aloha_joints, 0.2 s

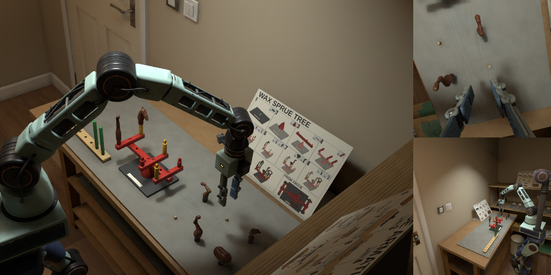R joints 23 40 1 82 -1 58 -121, 558 -217 163, 0 -1 -100, 99 16 0, 37. Torso joints 369. Base. Camera -68 -945 1164, 45 63 -63, 85 -53 8
[0.404, 0.692, 0.025, 1.439, -0.024, 1.009, -2.108, 0.27, 0.369, 0.000, 0.000, 0.000]

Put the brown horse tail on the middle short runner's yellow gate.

[0.457, 0.801, 0.023, 1.286, -0.028, 1.045, -2.156, 0.27, 0.369, 0.000, 0.000, 0.000]
